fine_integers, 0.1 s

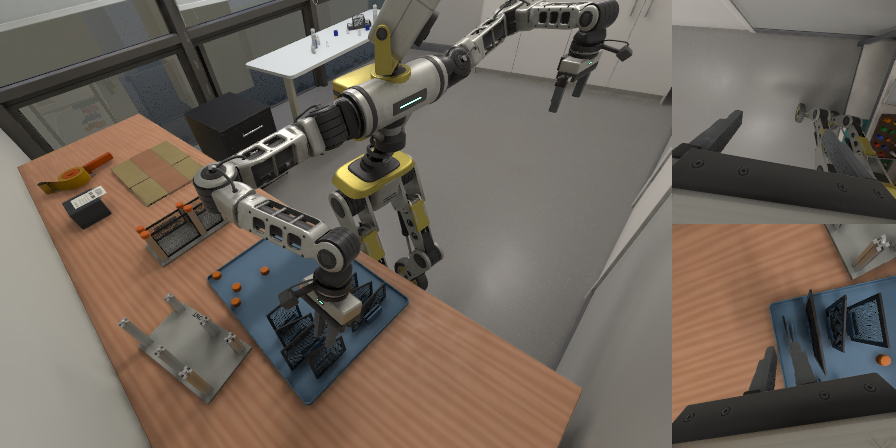R 381 -495 959, 5 -34 -94, -99 -14 0, 22. L 300 431 1069, 0 0 -100, 0 -100 0, 110. Base. Camera 676 -583 1551, -63 34 -70, 58 80 -13
38121,-49545,95910,21836,-18955,3859,2165,30011,43097,106894,-31415,-36,-13,11000,0,0,0

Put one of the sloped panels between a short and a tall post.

37466,-50426,94485,21614,-19171,3810,2165,30019,43082,106906,-31411,-37,-15,11000,1,-4,1
